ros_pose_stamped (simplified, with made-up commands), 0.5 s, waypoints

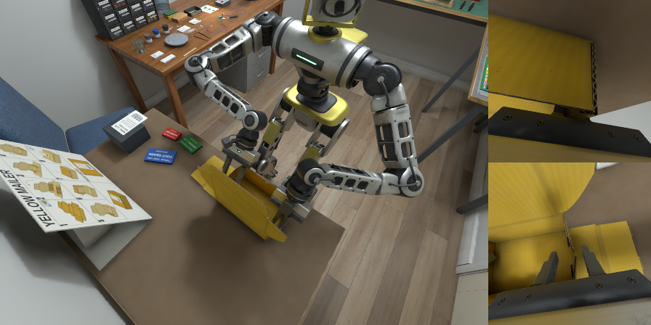R 487 26 56, 61 7 -79, 12 -99 0, 45. L 500 240 24, 61 4 -79, -7 100 0, 9. Base. Camera 724 315 691, -41 -39 -83, -70 72 1
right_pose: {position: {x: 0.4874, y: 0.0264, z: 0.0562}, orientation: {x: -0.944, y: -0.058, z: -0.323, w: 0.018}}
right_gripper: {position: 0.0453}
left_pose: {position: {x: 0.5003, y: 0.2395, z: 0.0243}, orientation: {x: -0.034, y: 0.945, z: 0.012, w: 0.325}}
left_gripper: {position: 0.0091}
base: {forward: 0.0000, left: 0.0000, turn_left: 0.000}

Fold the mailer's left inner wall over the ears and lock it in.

right_pose: {position: {x: 0.4513, y: -0.0226, z: 0.1062}, orientation: {x: -0.856, y: -0.415, z: -0.306, w: 0.019}}
right_gripper: {position: 0.0423}
left_pose: {position: {x: 0.5013, y: 0.2398, z: 0.0245}, orientation: {x: -0.035, y: 0.945, z: 0.016, w: 0.326}}
left_gripper: {position: 0.0000}
